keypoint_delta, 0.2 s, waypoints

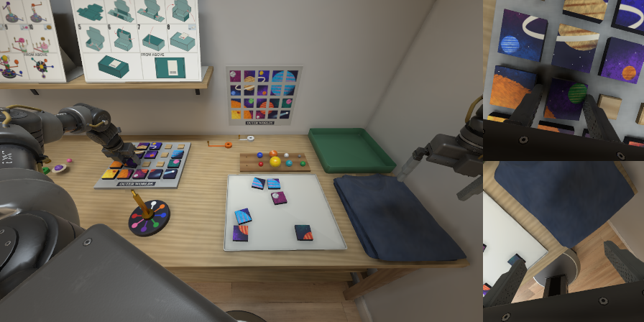R 462 340 279, 0 100 0, 88 0 -48, 110. L -515 578 609, -1 97 24, 100 0 1, 56. Base. Head 29 43. Camera 610, 0 68 73, 100 0 0

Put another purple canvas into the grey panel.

R500500499 L501499500500499500500499500 B500500500
